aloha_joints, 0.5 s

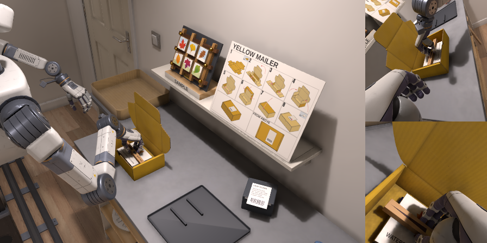R joints 24 12 -55 99 -5 -82 57, 498 -2 876, 0 0 -100, 100 -1 0, 15, tips 15 28 124, 21 59 125, 3 58 125, -12 58 122, -27 54 109. L joints 110 87 -140 121 108 -28 -50, 389 291 988, 5 -7 -100, -47 88 -9, 50, tips 15 -14 124, 21 -79 126, 4 -79 125, -12 -80 122, -27 -82 109. Torso joints 823. Base. Camera -53 -1118 1899, 49 65 -58, 79 -61 -1
[1.918, 1.510, -2.449, 2.115, 1.892, -0.490, -0.865, 0.52, 0.015, -0.014, 0.124, 0.021, -0.079, 0.126, 0.004, -0.079, 0.125, -0.012, -0.080, 0.122, -0.027, -0.082, 0.109, 0.411, 0.202, -0.957, 1.722, -0.081, -1.429, 0.994, 0.16, 0.015, 0.028, 0.124, 0.021, 0.059, 0.125, 0.003, 0.058, 0.125, -0.012, 0.058, 0.122, -0.027, 0.054, 0.109, 0.823, 0.000, 0.000, 0.000]

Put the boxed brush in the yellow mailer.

[1.918, 1.509, -2.450, 2.114, 1.894, -0.490, -0.867, 0.52, 0.015, -0.014, 0.124, 0.021, -0.079, 0.126, 0.004, -0.080, 0.126, -0.012, -0.080, 0.122, -0.027, -0.082, 0.109, 0.408, 0.204, -0.957, 1.723, -0.082, -1.425, 0.996, 0.21, 0.015, 0.025, 0.125, 0.021, 0.062, 0.126, 0.004, 0.061, 0.126, -0.012, 0.062, 0.122, -0.027, 0.058, 0.109, 0.823, 0.000, 0.000, 0.000]
